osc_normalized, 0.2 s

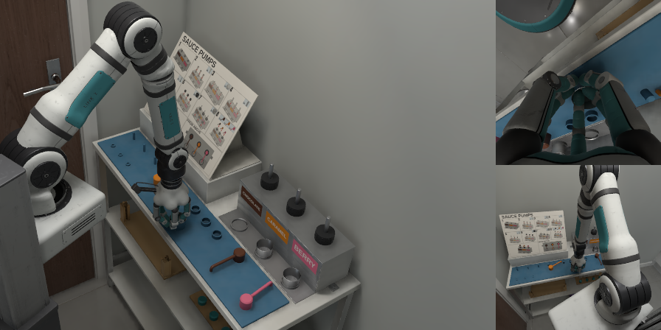R 416 -95 40, 0 0 -100, 94 -34 0, 12, tips 0 -13 147, 14 -4 147, 8 12 147, -7 12 147, -14 -4 147. Base. Camera -564 -906 1330, 66 39 -64, 57 -82 9

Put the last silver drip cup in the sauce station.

[0.000, 0.002, -0.009, 0.000, 0.000, 0.000, 1.00, 0.000, 0.017, 0.000, 0.007, -0.006, 0.000, -0.010, -0.014, 0.001, 0.011, -0.014, 0.001, -0.001, 0.001, -0.001, 0.000, 0.000, 0.000]
